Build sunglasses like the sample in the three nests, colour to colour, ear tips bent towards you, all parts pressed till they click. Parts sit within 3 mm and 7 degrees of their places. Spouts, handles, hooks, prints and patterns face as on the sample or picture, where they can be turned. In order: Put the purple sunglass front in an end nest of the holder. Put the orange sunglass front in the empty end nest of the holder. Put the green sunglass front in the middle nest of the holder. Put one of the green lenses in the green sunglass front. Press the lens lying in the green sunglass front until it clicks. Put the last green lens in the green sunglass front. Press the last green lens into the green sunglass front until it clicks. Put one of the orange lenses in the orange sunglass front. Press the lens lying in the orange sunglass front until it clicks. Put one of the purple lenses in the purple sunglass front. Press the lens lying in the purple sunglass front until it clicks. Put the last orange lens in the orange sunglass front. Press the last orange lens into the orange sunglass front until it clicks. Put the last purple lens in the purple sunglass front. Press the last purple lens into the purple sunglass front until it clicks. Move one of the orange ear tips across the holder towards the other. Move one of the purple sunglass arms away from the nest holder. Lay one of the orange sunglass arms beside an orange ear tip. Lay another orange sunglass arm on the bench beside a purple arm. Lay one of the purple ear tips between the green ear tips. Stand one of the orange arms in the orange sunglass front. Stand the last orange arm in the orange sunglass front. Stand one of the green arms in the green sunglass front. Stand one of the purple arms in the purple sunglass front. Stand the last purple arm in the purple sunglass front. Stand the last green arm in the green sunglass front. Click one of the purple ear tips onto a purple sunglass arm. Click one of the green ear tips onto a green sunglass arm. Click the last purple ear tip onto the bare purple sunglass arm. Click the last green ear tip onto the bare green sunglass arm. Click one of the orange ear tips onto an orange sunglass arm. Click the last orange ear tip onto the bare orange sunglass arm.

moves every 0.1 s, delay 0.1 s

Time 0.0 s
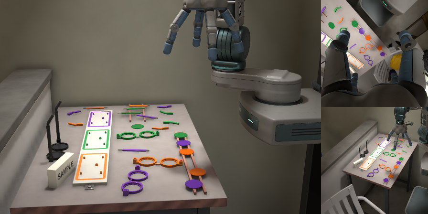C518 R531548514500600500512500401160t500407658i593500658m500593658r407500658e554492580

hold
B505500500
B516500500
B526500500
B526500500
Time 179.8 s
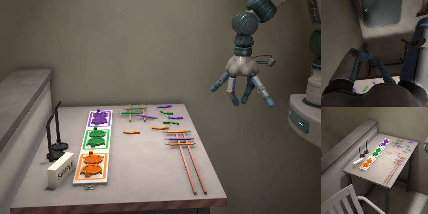C518 R571608592500600500428500431018t500481658i624500638m500518657r376500638e627500606

B500500563
B500500570
B500500574
B500500576
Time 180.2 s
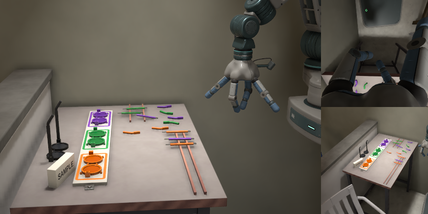C518 R568608575500600500443500418018t500481658i624500638m500518657r376500638e620500600

R500500499 B500500576
B500500573
B500500568
B500500560
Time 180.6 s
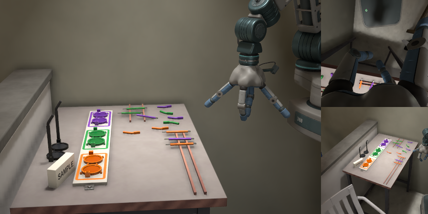C518 R570608556500600500463500407018t500481658i624500638m500518657r376500638e615500592

R500500501 B500500551
B500500540
B500500529
B500500516
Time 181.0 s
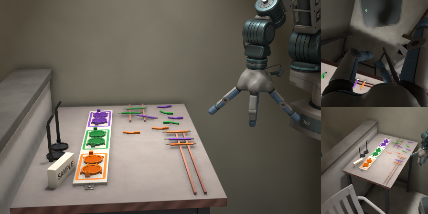C518 R573608546500600500475500403018t500481658i624500638m500518657r376500638e613500587

R500500501 B502500508
B506500513
R499500500 B513500529
B519501546
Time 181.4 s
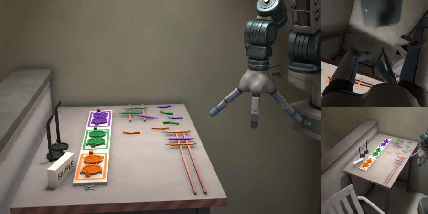C518 R572608541500600500480500402018t500481658i624500638m500518657r376500638e610500584

R499500498 B525501558
B528502565
B529502568
B529502567
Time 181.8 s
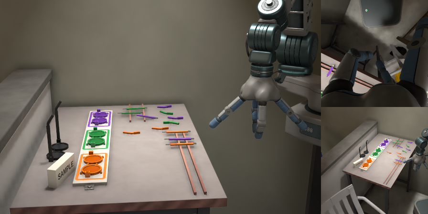C518 R571608517500600500499500400018t500481658i624500638m500519657r376500638e600500568

R501500500 B527502559
B522501550
B516501537
B510501522
